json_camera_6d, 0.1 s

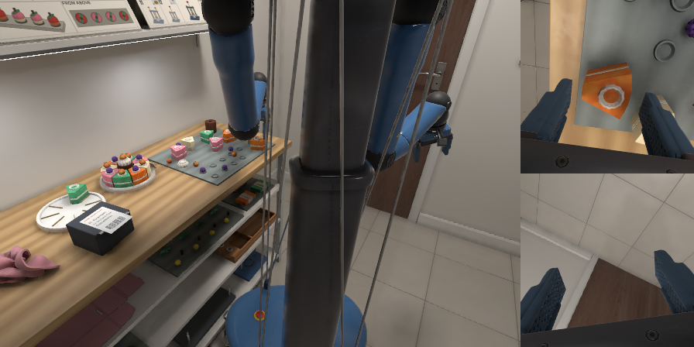R 629 -71 1125, 28 69 67, -96 26 13, 94. L -11 -172 1324, -1 86 50, -84 -28 47, 71. Base. Camera 603, 0 -86 -51
{"right": {"position": [0.629, -0.071, 1.125], "rotation": [0.080, 0.677, -0.731, -0.957, 0.258, 0.134], "gripper": 0.094}, "left": {"position": [-0.011, -0.172, 1.324], "rotation": [-0.548, 0.418, -0.724, -0.836, -0.281, 0.471], "gripper": 0.071}, "base": [0.000, 0.000, 0.000]}

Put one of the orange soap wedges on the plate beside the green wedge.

{"right": {"position": [0.629, -0.071, 1.125], "rotation": [0.080, 0.677, -0.731, -0.957, 0.258, 0.134], "gripper": 0.094}, "left": {"position": [-0.011, -0.170, 1.326], "rotation": [-0.549, 0.420, -0.723, -0.836, -0.281, 0.471], "gripper": 0.071}, "base": [0.000, 0.000, 0.000]}
